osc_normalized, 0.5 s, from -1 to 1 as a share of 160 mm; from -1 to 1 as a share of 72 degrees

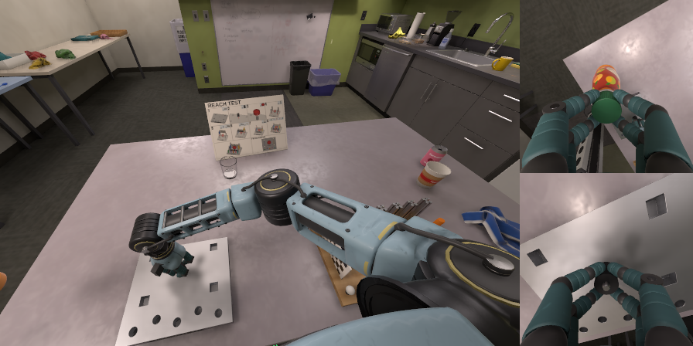R 417 105 814, 0 0 -100, -60 -80 0, 2, tips 19 -9 129, 19 9 130, -19 11 130, -19 -10 130. L 491 471 1146, 0 0 -100, 74 -67 0, 16, tips 19 16 130, 19 -16 130, -19 -13 130, -19 12 130. Base. Camera 129 -32 1425, 64 -31 -71, -43 -90 0

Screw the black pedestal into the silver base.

[0.001, -0.002, -0.002, 0.000, 0.000, -0.809, 1.00, 0.000, 0.000, 0.000, 0.000, 0.000, 0.000, 0.000, 0.000, 0.000, 0.000, 0.000, 0.000, 0.000, 0.000, 0.000, 0.000, 0.000, 0.000, 0.99, 0.000, 0.000, 0.000, 0.000, 0.000, 0.000, 0.000, 0.000, 0.000, 0.000, 0.000, 0.000, 0.000, 0.000, 0.000]
